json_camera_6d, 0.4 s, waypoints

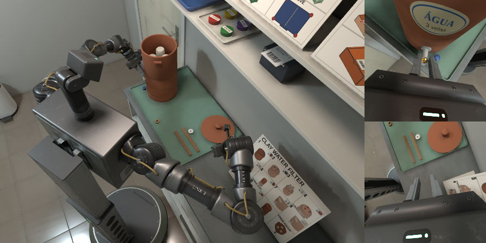R 167 125 1215, -18 12 98, 94 -27 21, 26. L -252 -315 1732, 54 72 43, -52 69 -50, 18. Base. Camera 1317, 1 -58 -81
{"right": {"position": [0.167, 0.125, 1.215], "rotation": [-0.292, -0.954, 0.068, 0.940, -0.273, 0.206], "gripper": 0.026}, "left": {"position": [-0.252, -0.315, 1.732], "rotation": [0.659, -0.048, -0.750, -0.520, 0.691, -0.501], "gripper": 0.018}, "base": [0.000, 0.000, 0.000]}

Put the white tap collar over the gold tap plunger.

{"right": {"position": [0.167, 0.125, 1.215], "rotation": [-0.292, -0.954, 0.068, 0.940, -0.273, 0.206], "gripper": 0.026}, "left": {"position": [-0.380, -0.344, 1.655], "rotation": [0.659, -0.048, -0.751, -0.520, 0.693, -0.501], "gripper": 0.018}, "base": [0.000, 0.000, 0.000]}
